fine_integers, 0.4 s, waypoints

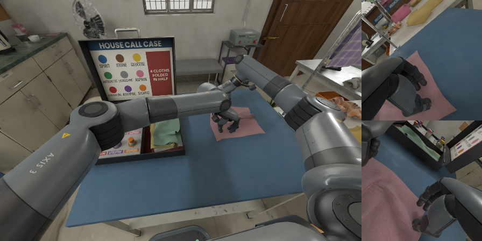R 653 -339 28, 0 0 -100, 13 99 0, 28, tips 16 25 123, 25 68 125, 6 69 124, -13 40 67. L 480 -301 28, -2 -1 -100, 6 100 -1, 27, tips 17 -25 123, 25 -69 125, 6 -68 124, -13 -40 67. Base. Head -11 46. Camera 129 -16 500, 68 -14 -72, -20 -98 0
65335,-33947,2839,-2024,-31338,-56,2751,1650,2459,12305,2547,6847,12467,560,6872,12446,-1312,4040,6664,47981,-30090,2831,-947,-31246,122,2679,1673,-2517,12305,2548,-6870,12505,560,-6823,12443,-1309,-4025,6720,0,0,0,-2000,7991

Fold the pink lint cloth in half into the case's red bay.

64959,-33763,1629,-2017,-31285,-7,2857,1601,2484,12307,2582,6877,12449,560,6944,12441,-1316,4057,6690,48395,-29906,1588,-858,-31239,-85,2648,1680,-2501,12308,2574,-6830,12461,560,-6893,12436,-1332,-4023,6669,0,0,1,-1997,7992
